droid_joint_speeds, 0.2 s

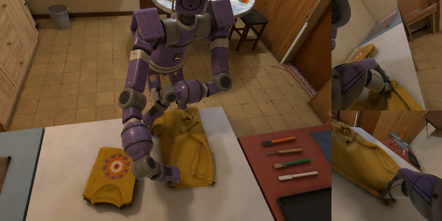R joints 82 32 -35 40 83 -82 -85, 600 -289 818, 0 0 -100, 26 97 0, 0, tips 14 47 124, 22 46 124, 5 53 127, -12 47 121. L joints 78 -8 -88 92 38 -63 23, 303 -270 816, 0 0 -100, -24 97 0, 0, tips 14 -39 125, 21 -52 126, 4 -50 125, -13 -47 122. Torso joints 421. Base. Camera 856 -467 1695, -55 28 -79, 40 92 5

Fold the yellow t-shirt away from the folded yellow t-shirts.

[-0.02, 0.05, -0.02, 0.23, -0.05, -0.02, 0.19, 1.00, 0.000, 0.000, 0.000, 0.000, 0.000, 0.000, 0.000, 0.000, 0.000, 0.000, 0.000, 0.000, 0.05, 0.10, 0.05, 0.18, 0.08, -0.02, -0.05, 1.00, 0.000, 0.000, 0.000, 0.000, 0.000, 0.000, 0.000, 0.000, 0.000, 0.000, 0.000, 0.000, 0.000, 0.000, 0.000, 0.00]
